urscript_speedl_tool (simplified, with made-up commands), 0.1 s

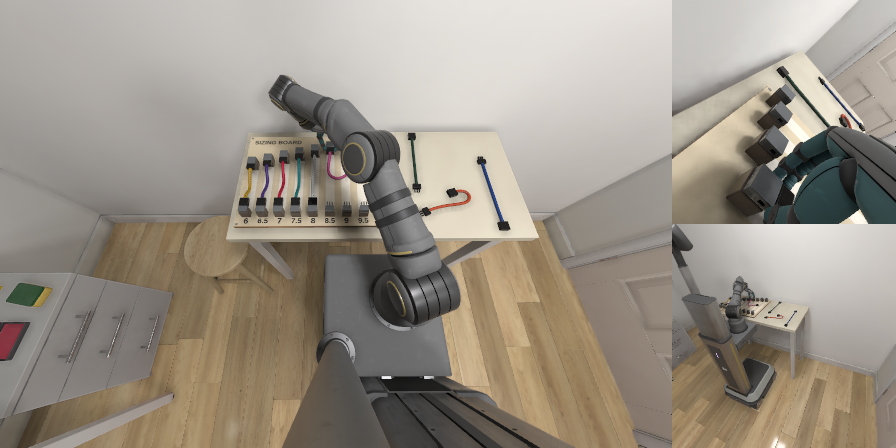R -19 564 533, 1 100 -1, 100 -1 -4, 20, tips 6 24 104, 18 56 105, 4 57 106. Base. Head 0 66. Camera 1415, 0 91 41, 100 0 0

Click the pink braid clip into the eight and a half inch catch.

speedl(in_tool([-0.006, 0.001, -0.003, 0.00, 0.00, 0.00]), a=5)
rq_move(239)
set_thumb([0.000, 0.000, 0.000])
set_index([0.000, 0.000, 0.000])
set_middle([0.000, 0.000, 0.000])
set_base([0.000, 0.000, 0.00])
set_head([0.00, 0.00])
